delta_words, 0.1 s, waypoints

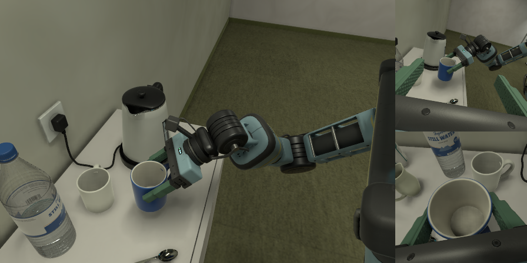R -81 471 371, -78 60 -17, -22 -1 98, 79. L -133 286 75, 28 12 95, 96 -4 -28, 110. Camera 625, 4 65 76, 100 -6 0

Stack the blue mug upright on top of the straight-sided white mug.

R left 50 up 58 away 14 cw 3 close 10 L right 0
